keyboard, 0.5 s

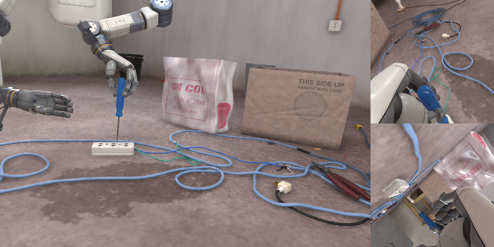R -380 207 788, 83 -3 -56, 54 28 79, 50, tips 15 14 124, 21 79 125, 4 79 125, -12 80 122, -27 82 109. L -189 133 790, 5 93 -36, -100 6 3, 11, tips 16 -33 123, 20 -59 126, 4 -60 124, -13 -52 122, -28 -55 109. Camera 329, 2 26 96, 100 -7 0

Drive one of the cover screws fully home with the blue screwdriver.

R> x1 L> f1 w1 q27 x11 thumb -1 0 0
